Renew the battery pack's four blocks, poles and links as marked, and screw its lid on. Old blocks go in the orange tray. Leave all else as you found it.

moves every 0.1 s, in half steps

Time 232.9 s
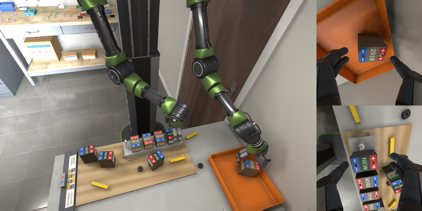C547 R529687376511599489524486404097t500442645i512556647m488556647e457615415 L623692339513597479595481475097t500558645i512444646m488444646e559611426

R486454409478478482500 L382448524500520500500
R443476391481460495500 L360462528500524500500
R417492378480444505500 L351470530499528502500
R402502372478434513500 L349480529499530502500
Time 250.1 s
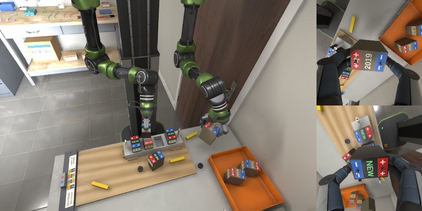C547 R494660371499600500493500600063t500461645i512541647m488541647e423620439 L573660363499600500575501433063t500538645i512459647m488459647e540620459

R616552530501456498500 L652516475501464498500
R583574523501466498500 L650522475499466498500
R544590514501480498500 L646532476499466498500
R517592507 L641544476499466498500
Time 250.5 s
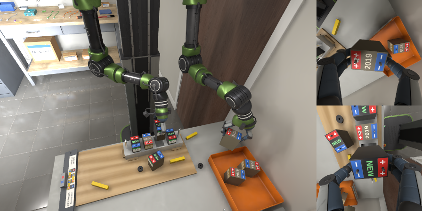C547 R508674375499600500473500596063t500461645i512541647m488541647e428620434 L600665359498600500587501451063t500538645i512459647m488459647e546619446

R503578505 L632562478499468498500
R498554501 L622578479499470498500
R498528501 L600598484499472498500
L576610488501476498500
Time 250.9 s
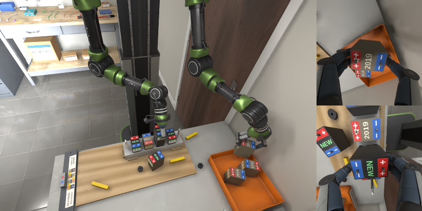C547 R508684375499600500473500596063t500461645i512541647m488541647e429620434 L621681355499600500595501468063t500538645i512459647m488459647e557615434

L543608493501482498500
L521592498499486498500
L504566499
L498542499
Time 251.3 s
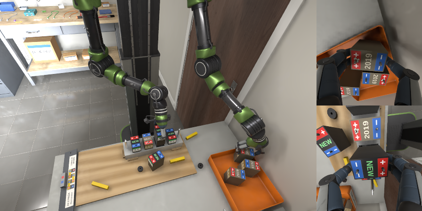C547 R508684375499600500473500596063t500461645i512541647m488541647e428620434 L626698354499600500597501476063t500538645i512459647m488459647e563610426

L496524501
L497514503
L497506503
hold
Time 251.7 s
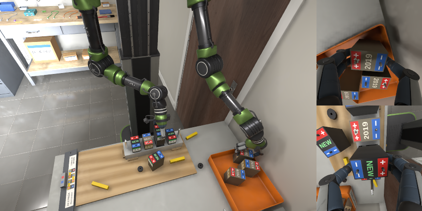C547 R508684375500600500473500596063t500461645i512541647m488541647e429620434 L626700354499600499597501476063t500538645i512459647m488459647e565608424

hold
hold
hold
R500498500502498501500
R501500498
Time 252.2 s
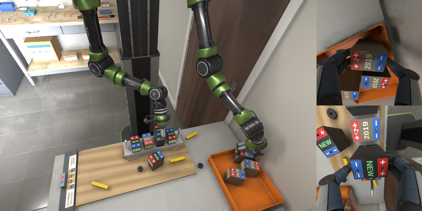C547 R508684375499600501473499596063t500461645i512541647m488541647e429620434 L626700354499600500597501475063t500538645i512459647m488459647e565608423

R501504498502498501500
R501506498
R498508499
R498510501
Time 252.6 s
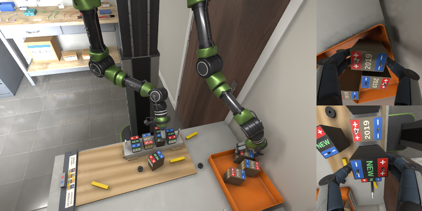C547 R508687374499600501472498596063t500461645i512541647m488541647e430620434 L626700354499600500597501475063t500538645i512459647m488459647e565608423

R498512501
R499516502
R499520502
R499526502
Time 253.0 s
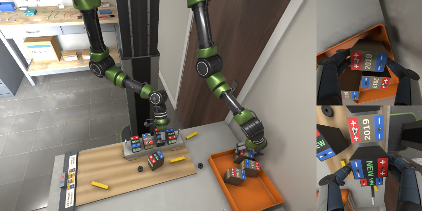C547 R508691374499600501472499596063t500461645i512541647m488541647e430620434 L626700354499600500597501475063t500538645i512459647m488459647e565608423

R499528502
R499530502
R499524502
R498520501
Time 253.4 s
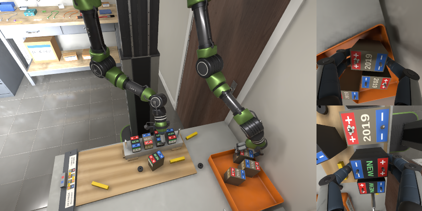C547 R508697374499600501472498596063t500461645i512541647m488541647e431620433 L626700354499600500597501475063t500538645i512459647m488459647e565608423

R498512501
R498508501
R500502500
hold
hold
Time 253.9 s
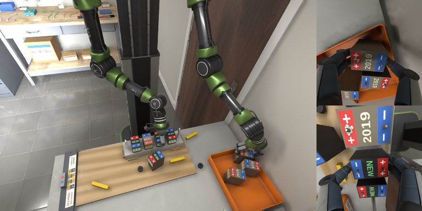C547 R508699374499600501472498596063t500461645i512541647m488541646e432620433 L626700354499600500597501475063t500538645i512459647m488459647e565608423

hold
R499502502t500524495i500479497m500479497 L495510505t500476495i500521497m500521497
R499500502t500501500i500500501m500500501 L495508505t500501500i500501500m500501500
Rt500499500i500501500m500501500 L495506505t500502500i500499500m500499500
R498498501t500498500i500503500m500503500 Lt500502500i500497500m500497500
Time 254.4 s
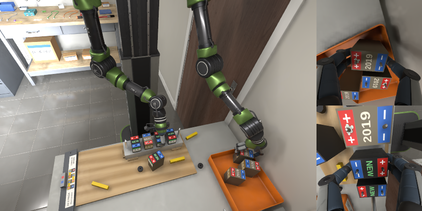C547 R508698374499600501472498596067t500459645i512543647m488543647e432620433 L626701354499600499597501476067t500541645i512457647m488457647e565608423

R498498501t500497500i500503500m500503500 L497502503t500502500i500496500m500496500
R497492503t500491500i500507500m500507500 L497496503t500508500i500492500m500492500
R497474503t500486501i500511500m500511500 L497476503t500518500i500486500m500486500
R493454502t500490501i500508500m500508500 L495456505t500515501i500490500m500490500
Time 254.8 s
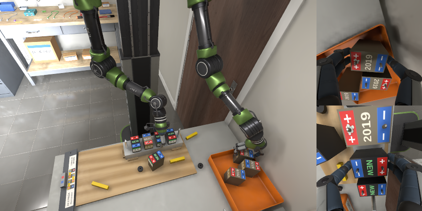C547 R509697374499600501472498596081t500451645i512549647m488549647e431620433 L626700354500600500597500475083t500549645i512450647m488449647e564609424

R478430496500508500500 L484432504500502500500t500509501
R456418488500518500500t500499500 L469420506500508500500
R418420475500530500500 L431422508500514500500t500499500
R385434466500540500500 L395434513500520500500t500499500
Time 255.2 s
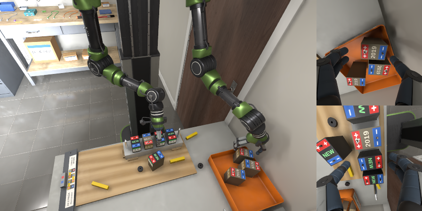C547 R502684372500600501481499598091t500446646i512553647m488553647e426620436 L621687355500600499596500472097t500558646i512444647m488444647e558613432

R362452460500550500500 L367450517500526500500
R353464455498554501500 L354462520500530500500
R351476455498556501500 L347474520502532501500
R351482455498558501500 L345480520502534501500
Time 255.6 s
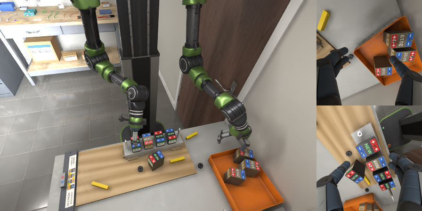C547 R476676364501600501513499599091t500446646i512553647m488553647e421619445 L596680358500600499589499455096t500558646i512444647m488444647e546619445

R351488455498556501500 L347486520501536502500
R355492454497552503500 L347490520499538502500
R368496460499544504500 L347492520499538502500
R385498464499536502500 L345494520499538502500
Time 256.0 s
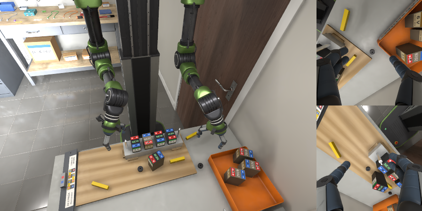C547 R450674356501600500544499590091t500446646i512553647m488553647e425618451 L568677361500600500577499436096t500558646i512444647m488444647e540620457

R412500474499524502500 L345496520499538502500
R437500481499516502500 L345498522501540502500
R465500490 L345500522501538502500
L345500520499538502500
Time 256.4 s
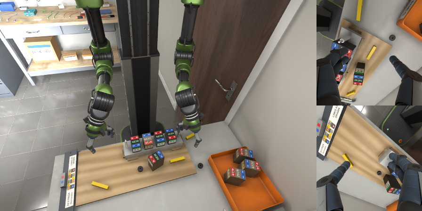C547 R438674351501600501555499584091t500446646i512553647m488553647e429619450 L540677364500600500559500420096t500558646i512444647m488444647e539620464

L345502520499536502500
L345504520499534502500
L347510520501532502500
L354514520501528502500
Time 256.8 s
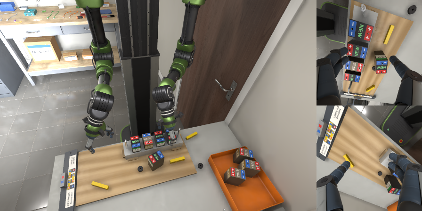C547 R437674351500600501555499583091t500446646i512553647m488553647e429619450 L513677367500600500541499409096t500558646i512444647m488444647e539620463

L371524517501524502500
L395530513499518502500
L433536509499512502500
R499498502 L467536506
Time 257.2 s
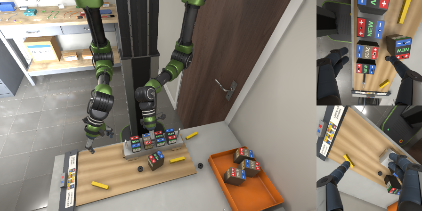C547 R437674351500600501555499583091t500446646i512553647m488553647e429619450 L493682370500600500529500404096t500558646i512444647m488444647e536620458

L491524504
hold
L499502502
hold
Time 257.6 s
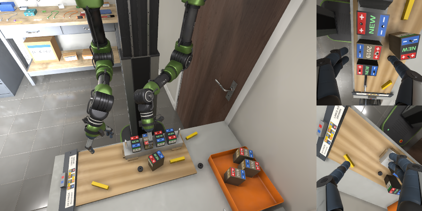C547 R437674351500600500555500583091t500446646i512553647m488553647e429619450 L492685370500600500528500404096t500558646i512444647m488444647e536620457

hold
hold
hold
Rt500497500i500503500m500503500 L501508502t500496500i500505500m500505500
L501518504
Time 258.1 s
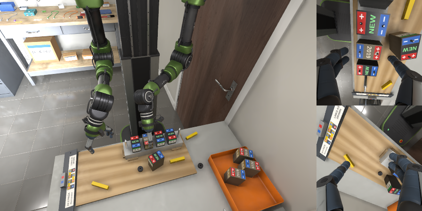C547 R437674351500600500555499583093t500444646i512555647m488555647e429619450 L492686370500600500528500404093t500556646i512446647m488446647e536620457

L499530504500502500500t500496500
L497538503t500496500i500505500m500505500
L497540503500502500500t500495500i500505500m500505500
L499540504i500505500m500505500
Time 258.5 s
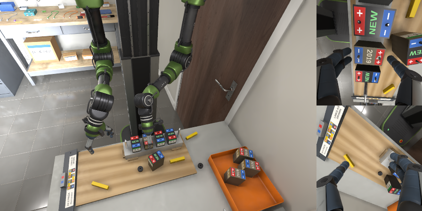C547 R437674351500600500555500583096t500443646i512556647m488556647e429619450 L491693370500600500527500404082t500551646i512452647m488452647e535620456

L501534504t500495500i500505500m500505500
L501526504t500495500i500505500m500505500
L501516502t500495500i500505500m500505500
L501510502t500495500i500505500m500505500
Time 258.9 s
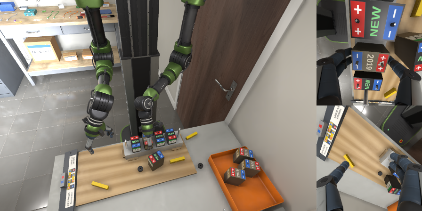C547 R437674351500600500555499583096t500443646i512556647m488556647e429619450 L491698370500600500527500404071t500545646i512457647m488457647e535620456

L499506502t500495500i500505500m500505500
L499504502t500495500i500505500m500505500
Lt500493500i500506500m500506500
L501498502t500474495i500519497m500519497
L501486502t500459486i500532492m500532492
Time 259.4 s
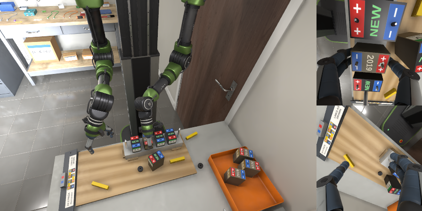C547 R437674351500600500555500583096t500443646i512556647m488556647e429619450 L491698370500600500527500404065t500542646i512460647m488460647e534620455

L501472502t500454482i500536490m500537490
L499444502t500454481i500539488m500539488
L499418502t500455482
L504392501498494499500
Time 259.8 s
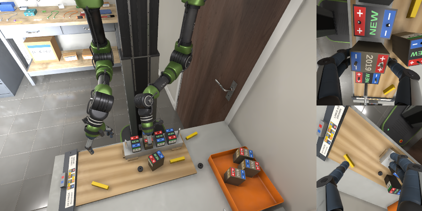C547 R437674351500600501555499583096t500443646i512556647m488556647e429619450 L492691370500600500527500404063t500540645i512460647m488460647e536620457

L511368499500488500500
L531368494500482500500
R504500501 L555388488500478500500
R523500500498502501500 L590428481501474498500
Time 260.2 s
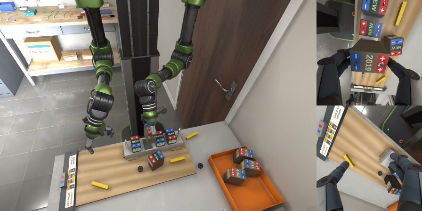C547 R437674351500600501555499583096t500443646i512556647m488556647e429619450 L496669369499600500536500407063t500540645i512460647m488460647e537620458

R546498498498506501500 L617462474501470498500
R576498496500512500500 L639486470501466498500
R602500493500516500500 L648494468500464500500
R627502489500520500500 L653496465500462500500
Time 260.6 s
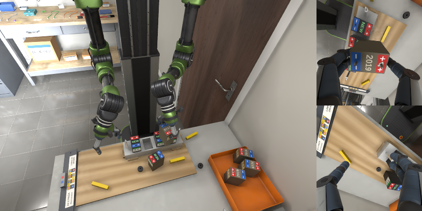C547 R449674350500600500560500580096t500443646i512556647m488556647e428620444 L519665364499600500554501416063t500540645i512460647m488460647e538620459

R644504488500526500500 L653496465498460499500
R651506487501528498500 L653498465499458498500
R653510488501530498500 L652500467499458498500
R650514489501530498500 L653502465499460498500
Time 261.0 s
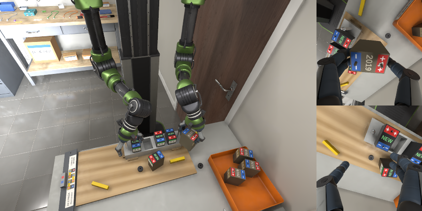C547 R476676347500600500573501569096t500443646i512556647m488556647e436620428 L547666357499600500574501433063t500540645i512460647m488460647e539620455

R646518490500528500500 L653506465499460498500
R629528492500522500500 L653512465499460498500
R605536494501518498500 L650522466501462498500
R566540495 L644536467501464498500
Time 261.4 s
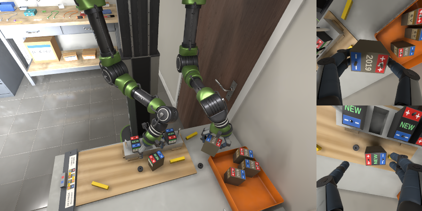C547 R500681345499600500582501557096t500443646i512556647m488556647e452617415 L575669351499600500588501453063t500540645i512460647m488460647e542619444

R532540498501506498500 L635552469499466498500
R508528502 L613578475499468498500
R499512504 L584598481499474498500
L548604490499482498500
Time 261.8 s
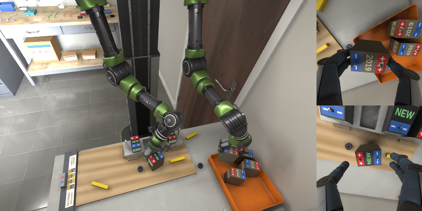C547 R504687345499600500584501555096t500443646i512556647m488556647e456615412 L597683346499600501596501471063t500540645i512460647m488460647e550615432

L520596495
L502574499
L496552499
L494530498
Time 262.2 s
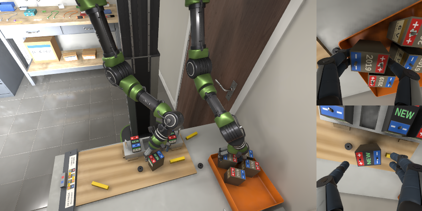C547 R504687345500600500584500555096t500443646i512556647m488556647e455615412 L600699345500600500597500475063t500540645i512460647m488460647e553612425

L496516501
hold
hold
L497498503
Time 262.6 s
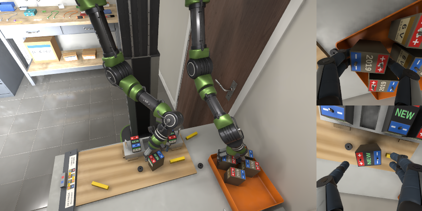C547 R504687345500600500584500555096t500443646i512556647m488556647e455615412 L600701345500600500597500475063t500540645i512460646m488460646e554611424

hold
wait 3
R496498501
hold
hold
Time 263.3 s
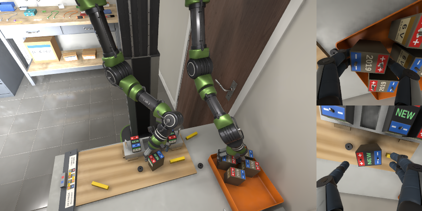C547 R504687345500600500584500555096t500443646i512556647m488556647e455615412 L600701345500600500597500475063t500540645i512460646m488460646e554611424

hold
R498508499t500504500i500497500m500497500 L498500501t500465489i500530493m500530493
R498518499 Lt500488498i500511499m500511499
R499530498t500504500m500496500 L498498501t500501500i500499500m500499500
R499536498t500504500i500496500m500496500 L498496501t500502500i500498500m500498500
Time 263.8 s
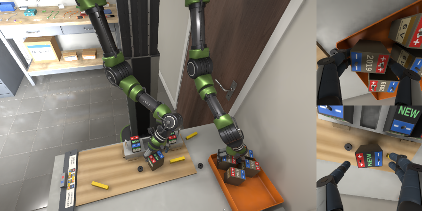C547 R504690345500600500584500555090t500446646i512554647m488553647e456615411 L599702345500600500597500475065t500542645i512459647m488459647e554611424

R499540498t500504500 Lt500502500i500496500m500496500
R498538499t500504500i500497500m500496500 L498490501t500502500i500496500m500496500
R498532501t500505500i500496500m500496500 L498472501t500512500i500488500m500488500
R499526502t500505500m500496500 L496452505t500513500i500490500m500490500
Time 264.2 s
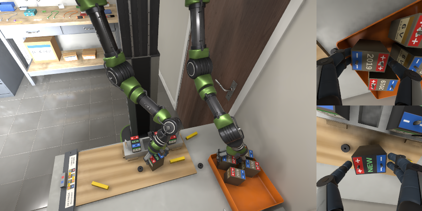C547 R504697344499600500584500555082t500451646i512550647m488549647e458614409 L599700345500600500597500475075t500546645i512454647m488454647e553612425

R499518502t500505500i500496500m500496500 L490432514500504500500t500509501
R499510502t500505500i500496500m500496500 L477428531500510500500
R497506503t500505500i500496500m500496500 L452440562501522502500
Rt500505500i500496500m500496500 L430462591501534502500t500499500
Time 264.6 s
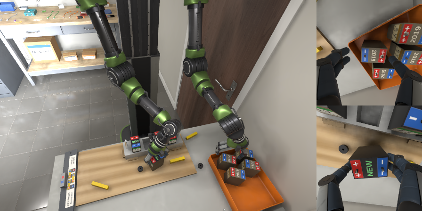C547 R504700344500600500584500555071t500457646i512546647m488545647e459614408 L596688350500600500595500469092t500556646i512447647m488447647e549616435

Rt500505500i500496500m500495500 L413482613501544502500
R498494501t500499500i500496500 L404498623501550502500
R498476501501496498500t500499500i500500499m500501500 L401512626503554503500
R498456501501488498500t500518497i500488499m500487499 L404524625503556503500
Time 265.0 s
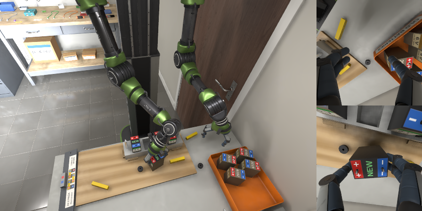C547 R504699344500600500583500555069t500458646i512543647m488543647e458614409 L579687371499600501582502443091t500555646i512447647m488447647e539620462

R496430505500472500500t500536489i500474495m500474495 L408544618503554505500
R495406511500452500500t500546481i500463491m500462490 L415564607501552504500
R489384526498430499500i500462491 L434580583501544502500
R477374546498414499500t500544481i500460489m500460488 L455588558501534502500
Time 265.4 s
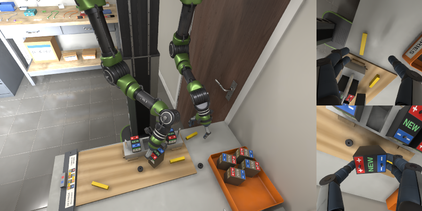C547 R503684346500600500566500575063t500463645i512543647m488542647e450617416 L564697390498600503559504419091t500555646i512447647m488447647e533618483

R463390573500404500500t500543482 L477578531501520502500
R454418591500402500500 L489560516
R451464596500410500500 L497534503500504500500
R455504587500420500500
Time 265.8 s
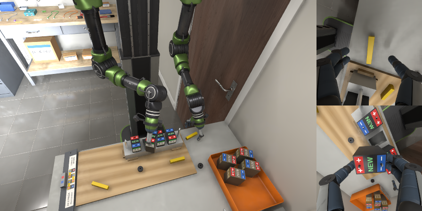C547 R496669360500600499513501599063t500461644i512541647m488540647e432620433 L561709394497600505551505414091t500554646i512447647m488447647e533618483

R468546570502432501500t500546481i500462489m500463489
R480572551504444501500t500546480i500469489m500464488
R491578525502462499500t500518493i500482494m500481494
R497564510502480499500t500479516i500512509m500512509
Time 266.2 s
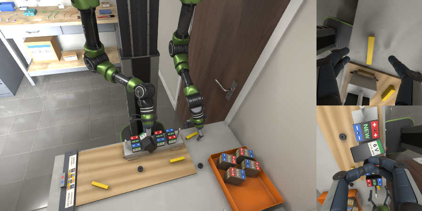C547 R492679370500600499476501597000t500504629i512506638m488506638e421619441 L561710394497600504551505414091t500555646i512447647m488447647e533618482

R499536502502492499500t500480517i500510509m500510509 L500500500
Rt500483514i500507507m500507507
R498502499t500495505
Rt500502501i500496500m500496500
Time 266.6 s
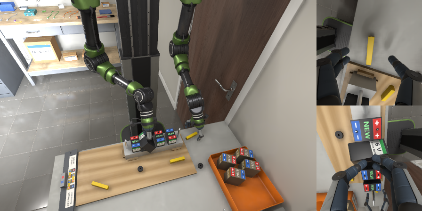C547 R492684370500600500473500596011t500487645i512514647m488514647e421619442 L561710393497600505551505414091t500555646i512447647m488447647e533618482

Rt500505500i500495500m500494500
R499498502t500505500i500495500
Rt500505500i500495500m500495500
R500494500t500493500i500505500m500505500 L500496500t500505500i500495500m500495500
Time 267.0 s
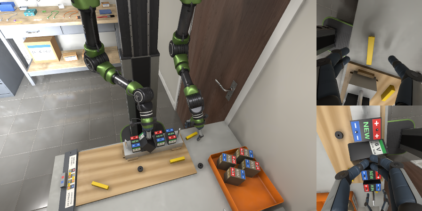C547 R492684370500600500473500596000t500492646i512509647m488508647e421619442 L561710394497600504551505414091t500555646i512447647m488447647e533618482

R498482499t500484500i500514500m500515500 L499480496500498500500t500514500i500486500m500486500
R497466497500502500500t500476500i500523500m500523500 L496460491499494504500t500519500i500480500m500480500
R492444490500504500500t500473500i500527500m500527500 L481434485497486512500t500516500
R485428477500510500500t500472500i500528500m500529500 L464418480498476522500
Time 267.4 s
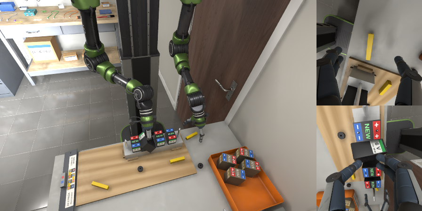C547 R491679369500600501474499597041t500470646i512528647m488528647e421619442 L560704392495600504554506416126t500573646i512428647m488428647e533618483

R472416459498518499500t500473500i500528500m500529500 L435408472496462538500
R460416443500526500500 L412408466496448551500
R444424431499532502500m500511499 L396412463498440560500
R436434424499534502500t500496499i500504499 L390418462502434563500
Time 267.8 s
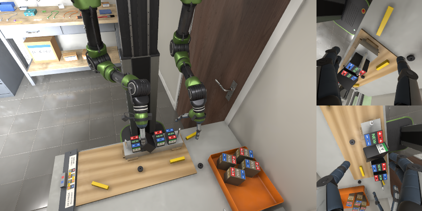C547 R485664359501600500488500599094t500444646i512555647m488555647e425620440 L546687386467594496572522434126t500576646i512426647m488426647e535618484

R429448425499534502500 L388424461507430566500
R430458429499534502500 L391428460511426565500
R435468441499530502500 L397434459517424565500
R444474454499526502500 L403440459524420563500
